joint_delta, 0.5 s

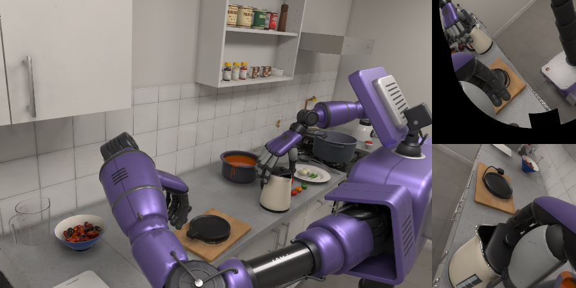R joints 121 56 -114 120 112 -46 -15, 614 -219 165, 0 0 -100, 33 95 0, 152, tips 26 -7 219, 37 171 220, 7 172 220, -22 171 213, -49 173 184. L joints 74 77 -53 99 125 -95 -67, 580 558 218, 1 -3 -100, 8 100 -3, 59, tips 26 -39 217, 37 -124 219, 7 -125 219, -22 -125 213, -48 -129 191. Torso joints 468. Camera -146 1219 875, 60 -72 -34, -74 -66 10

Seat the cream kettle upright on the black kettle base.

R499501500501497502501481t501517502i500490501m500492500r500493500l500494503 L506493497496491483507499t500500500i500500500r500501500
